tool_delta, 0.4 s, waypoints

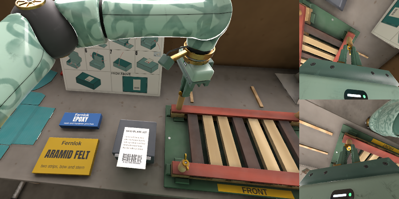R 496 357 53, 0 100 1, -86 0 -51, 13. L 110 325 289, -2 100 0, -19 0 98, 13. Base. Head 5 52. Camera 1293, 0 79 61, 100 0 0

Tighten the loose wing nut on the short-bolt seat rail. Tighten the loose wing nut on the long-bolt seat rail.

R500501501500500613487 L500501500499500613487 B500500500
